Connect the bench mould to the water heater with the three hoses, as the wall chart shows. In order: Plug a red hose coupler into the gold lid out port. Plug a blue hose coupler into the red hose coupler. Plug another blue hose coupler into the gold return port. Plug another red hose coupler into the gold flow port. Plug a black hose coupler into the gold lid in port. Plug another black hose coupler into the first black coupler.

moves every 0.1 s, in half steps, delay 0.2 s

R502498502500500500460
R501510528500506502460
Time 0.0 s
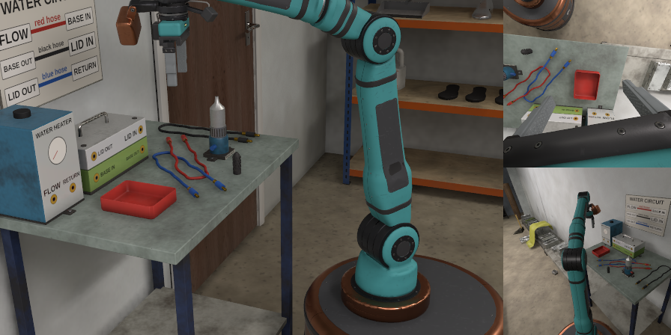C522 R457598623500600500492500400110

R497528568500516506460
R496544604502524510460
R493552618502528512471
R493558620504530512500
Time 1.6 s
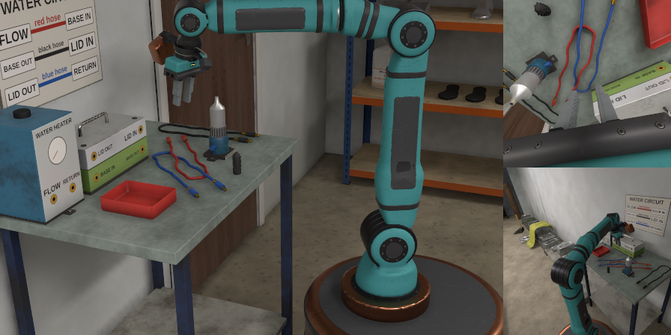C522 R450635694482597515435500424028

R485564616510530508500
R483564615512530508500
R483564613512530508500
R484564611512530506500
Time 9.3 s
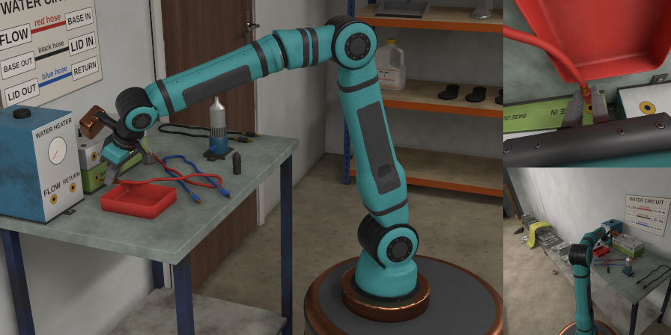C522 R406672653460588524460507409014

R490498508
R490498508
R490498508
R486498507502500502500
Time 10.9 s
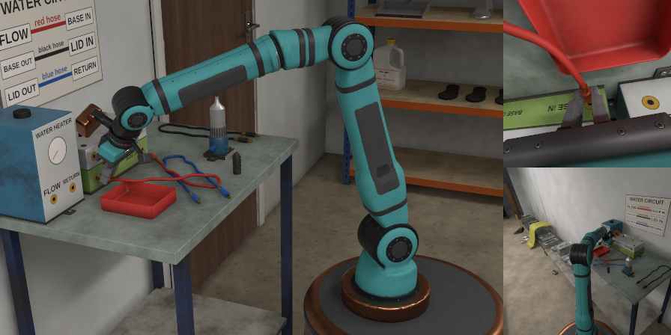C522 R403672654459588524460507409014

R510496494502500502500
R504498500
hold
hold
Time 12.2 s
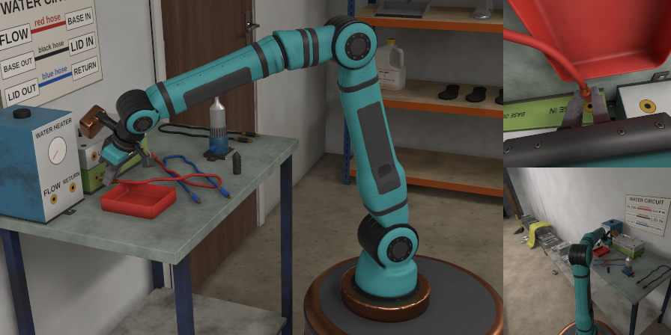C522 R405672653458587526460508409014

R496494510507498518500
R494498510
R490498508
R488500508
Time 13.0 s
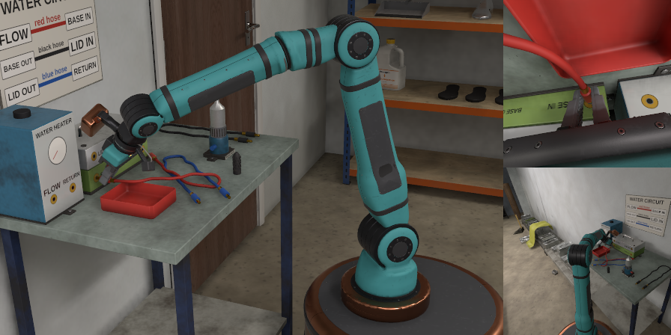C522 R402672655450582528460507409014

R486498509
R486498509
R484498509502500504500
R482500511
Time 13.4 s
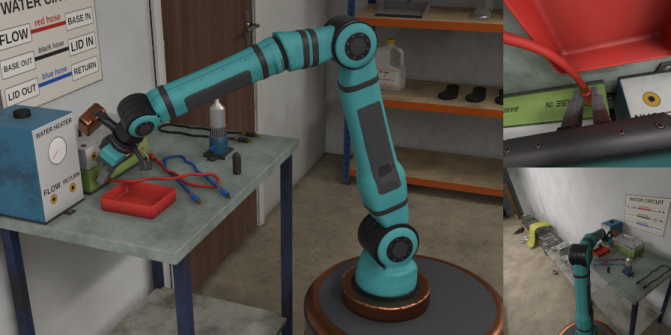C522 R401672655450582528460507408014

R484500509
R488498508
hold
hold
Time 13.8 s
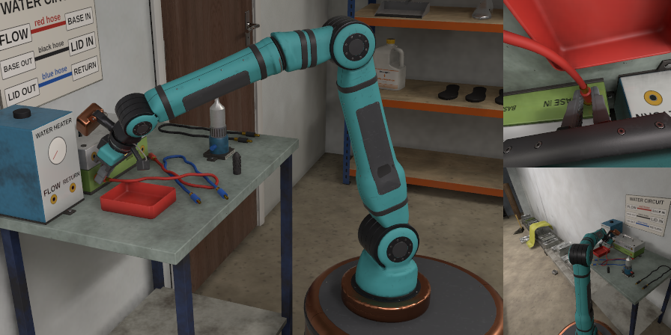C522 R399672656450582528460507409014

R498498502
R506498498
R508498498
R508498500
hold
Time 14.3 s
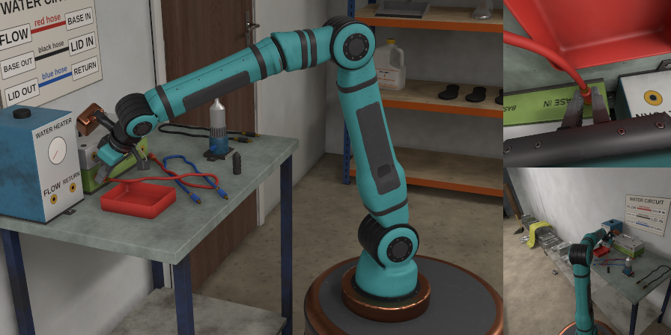C522 R399672656449581529460507409014

hold
R504496500
hold
R504496500
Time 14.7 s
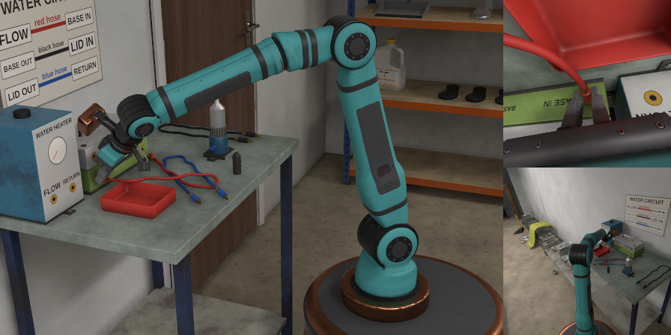C522 R399672656448580529461507408014

hold
R504496500500500500513
hold
hold
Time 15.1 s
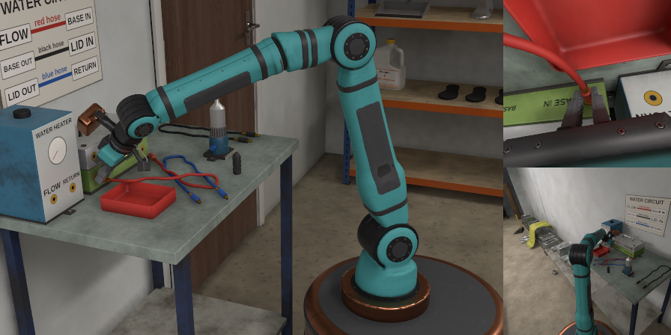C522 R399672656448581529460507409014

hold
R508490498
R527468487
R543452478500494500497
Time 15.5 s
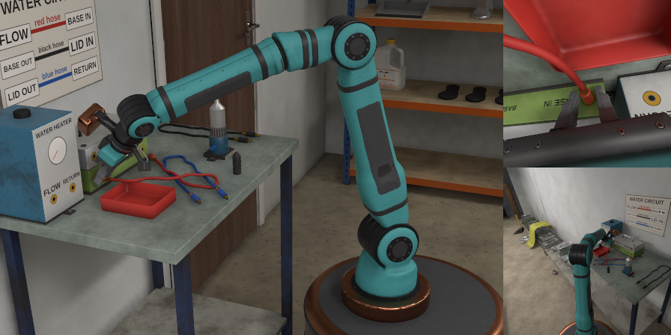C522 R400672656448581529460507408027

R555452474498480498500
R555468476496466496500
R551480480496458496500
R547488484496454496500
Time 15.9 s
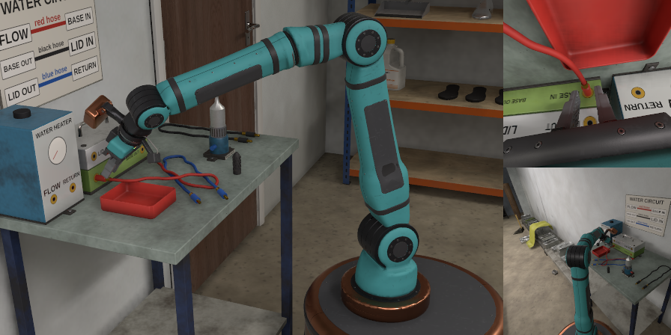C522 R407665652447581525467508406024

R545492488498454494500
R542494490498454494500
R540496492498454494500
R540496492496454494500
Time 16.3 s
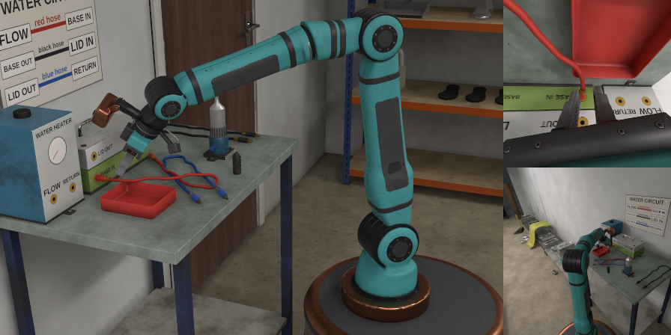C522 R415663649445583509494507400024

R540498492498454494500
R540496492498454494500
R540498490500454494500
R540498490500454494500
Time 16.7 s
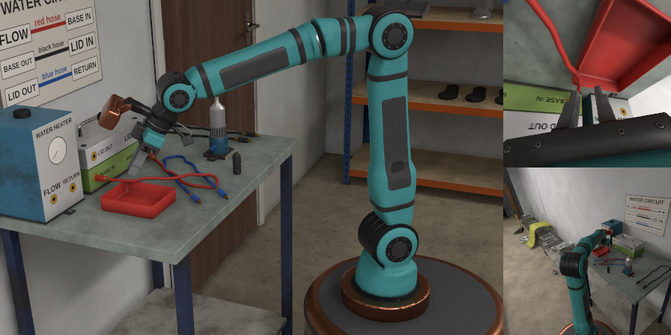C522 R422663647448585493522506403024

R540498492500454494500
R540496492500454494500
R540496492500454494500
R540498490500454494500
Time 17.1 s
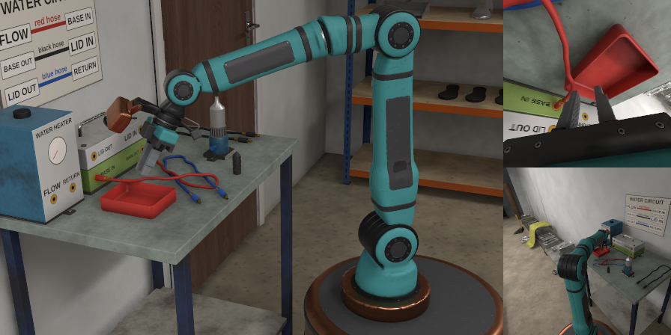C522 R429663645455587480549505413024

R538498492502454494500
R540498490502454494500
R540498490502454494500
R540498490502454496500
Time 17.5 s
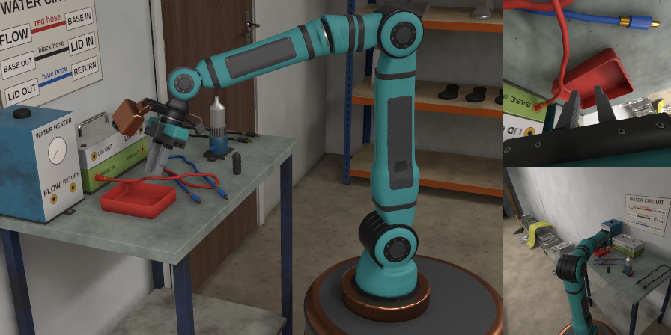C522 R435663644465589470572504430024

R540498492502454496500
R540496492504454496500
R540496492504454494500
R538498492504454496500
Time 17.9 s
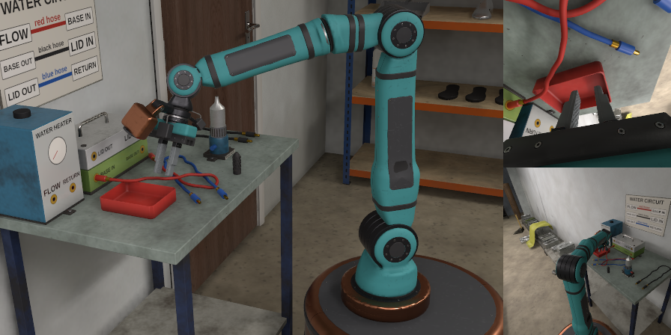C522 R443663641478590462590503457024

R538498492504454496500
R538498492504454496500
R538500492506454496500
R536502491506454498500
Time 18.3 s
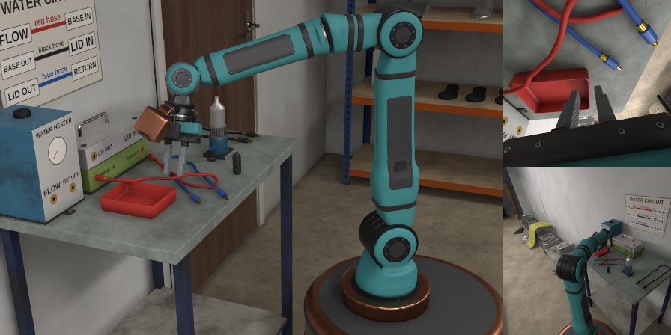C522 R449663640490591461598503480024

R536504491506454498500
R536504491506454498500
R534506493506454498500
R530512495506454498500
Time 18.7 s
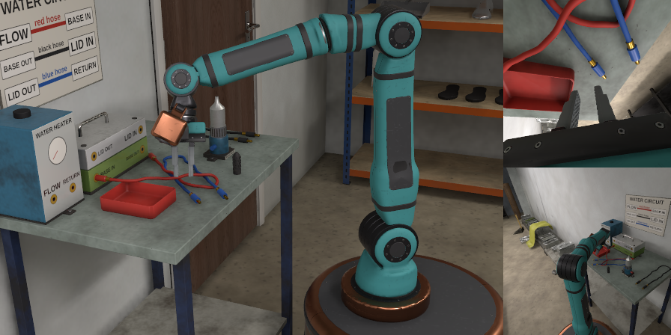C522 R456664638503593464599502513024

R526520497506456498500
R518522499504460498500
R512514500
hold
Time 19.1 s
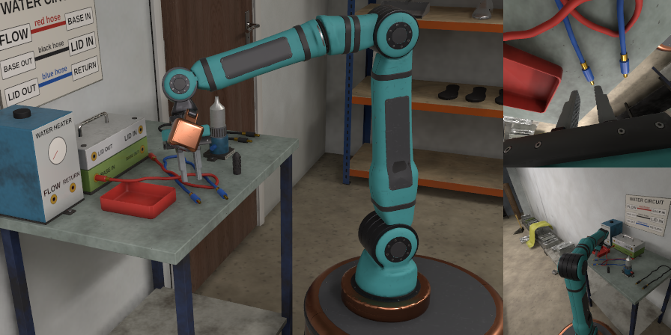C522 R460667638512594469593500536024

R504498502500498500500
hold
hold
R500524506498496500500
R500550508496494498500
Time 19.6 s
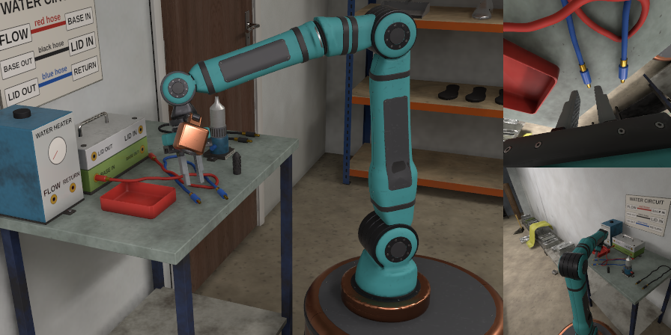C522 R461668638514594470590500543024

R500560508496494498500
R500546504
R502526502
R502514502
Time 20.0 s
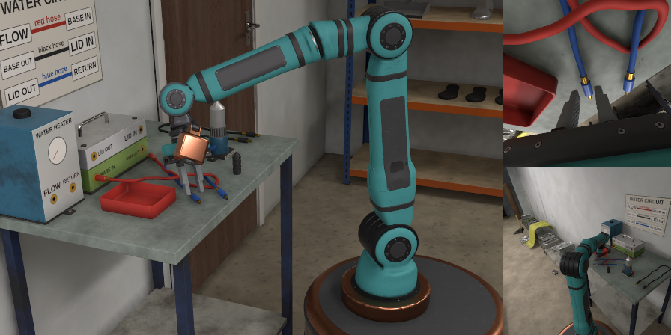C522 R461677639516594469589500546024

hold
hold
hold
R502498502500500500475
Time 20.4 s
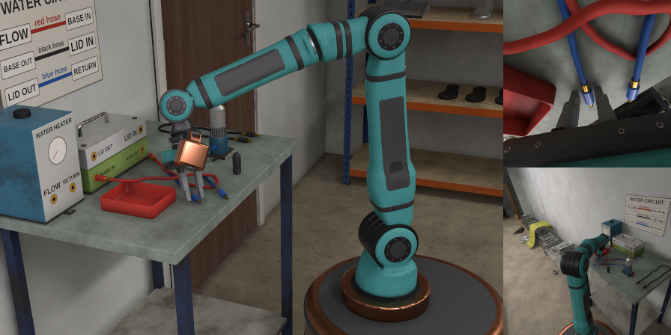C522 R461679639516594469589500546024

hold
hold
R502498500
hold
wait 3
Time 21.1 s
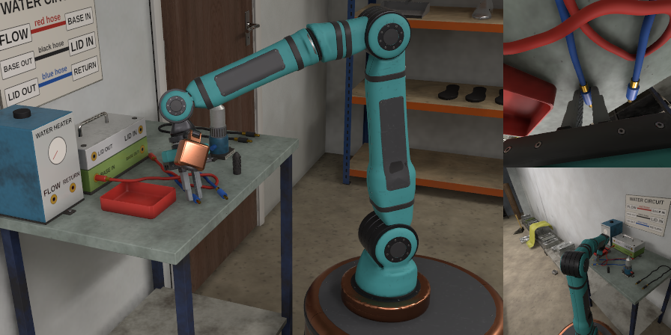C522 R461679639516594469589500546014

R500498504
hold
hold
hold
R508464510502514502500
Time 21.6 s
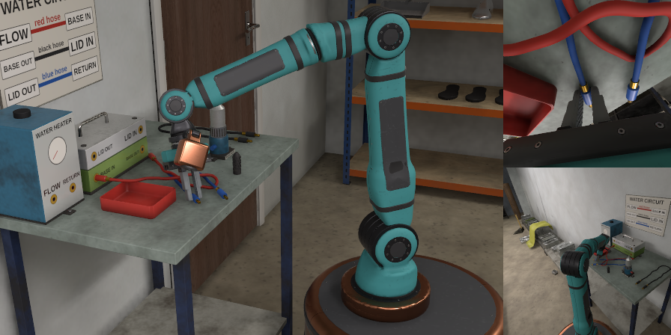C522 R460679639516594469589500546014

R519432523502530500500
R540422552502538500500
R557440574500538498500
R561468582500538498500
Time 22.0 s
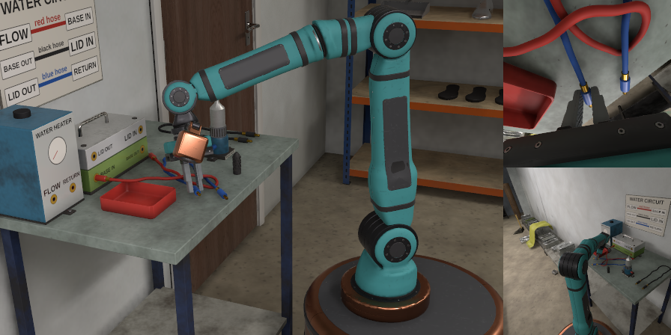C522 R463671643512594468594500534014

R555486574502536498500
R536498547504526498500
hold
R506500506502504500500
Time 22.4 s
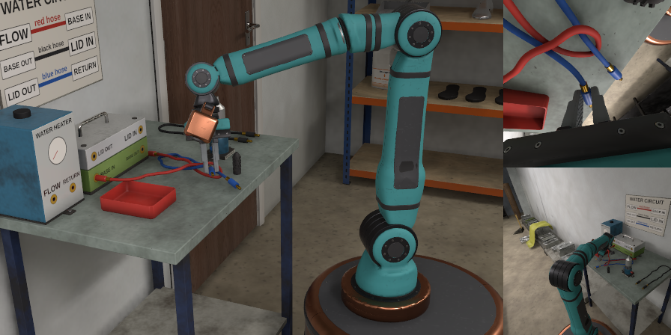C522 R472667655506594466599499513014

hold
R502496500
hold
hold
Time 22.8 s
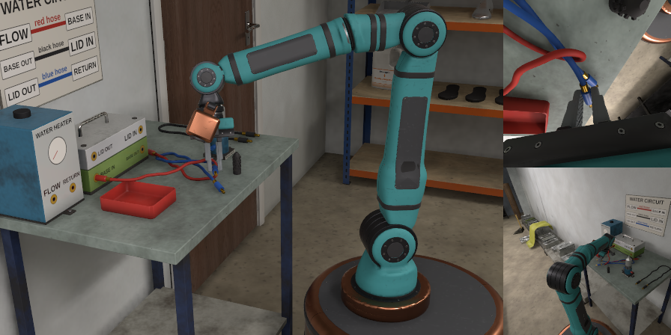C522 R473668656505594466599499512014

hold
hold
R498496498500518498500
R490496492498534498500
R481498479498544498500
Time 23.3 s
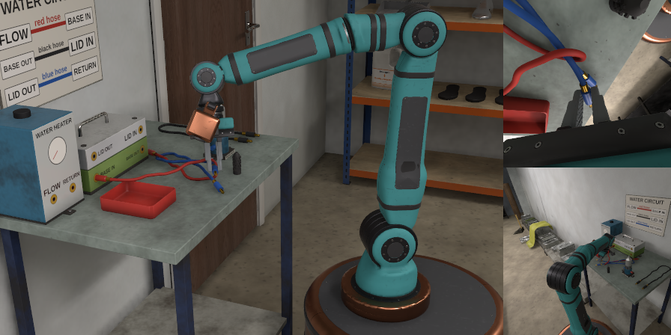C522 R473668656505594466599498511014

R471498469500544500500
R464498461500546500500
R460496456500546500500
R456494458500546500500
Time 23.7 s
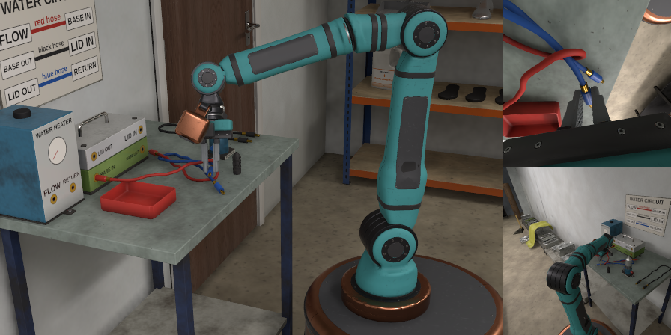C522 R470668653499594465599497489014

R453492464500546500500
R453492472500546500500
R453490478500546500500
R453488484500544500500
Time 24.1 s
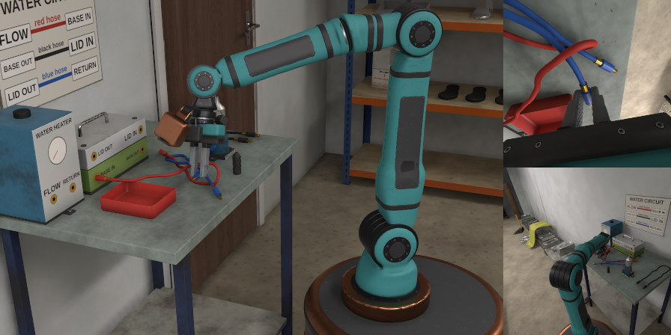C522 R461667645489594467591496459014

R450486490498544500500
R448486496500544502500
R450484500500546502500
R452484502500546500500
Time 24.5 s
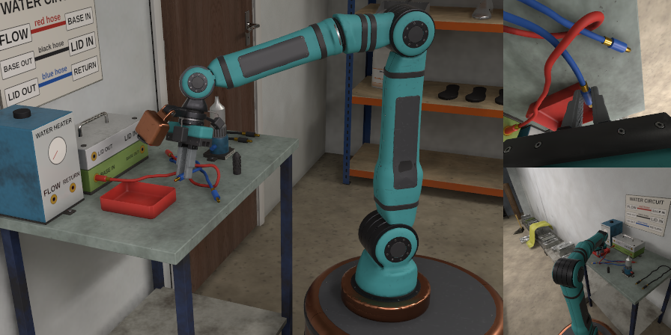C522 R453666642482594471578495438014

R450482506500546500500
R449484512500544500500
R447482516500544500500
R449480518500546500500
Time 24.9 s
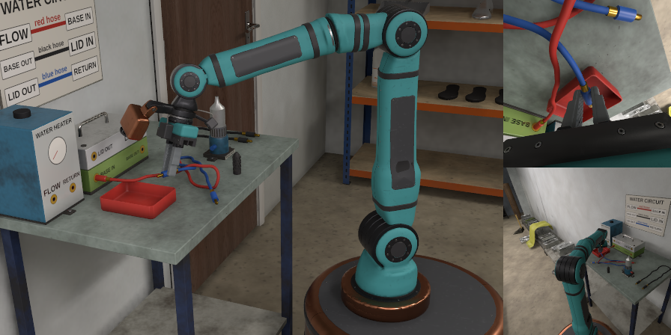C522 R442663643474594477555495417014

R447480518500546500500
R449480518500546500500
R449478520500544502500
R447480520500544502500
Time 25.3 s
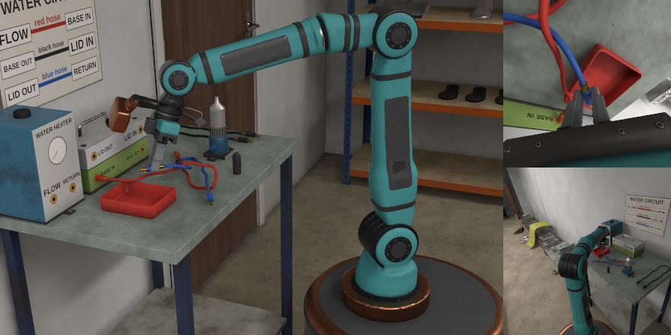C522 R434661645470594484533494406014

R447480520500544500500
R447484520500546500500
R447486518500546500500
R447486518500546500500
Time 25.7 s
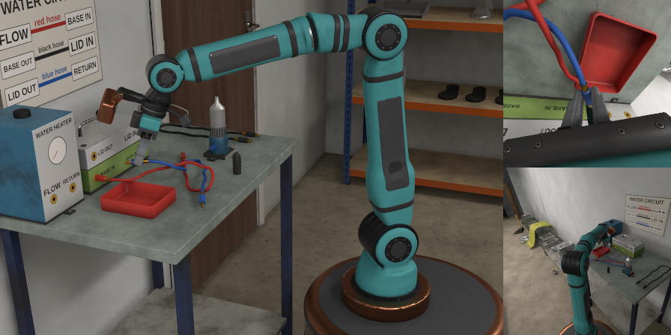C522 R424657648466594492506494400014

R445490514500544500500
R444496510500544500500
R446506504500542500500
R464506501500530500500
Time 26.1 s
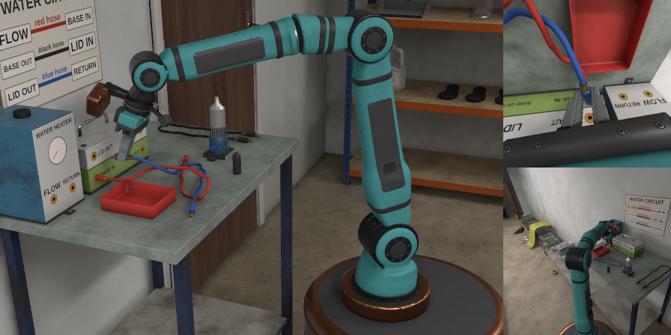C522 R414656651465594501478493403014

hold
R498496502
hold
hold
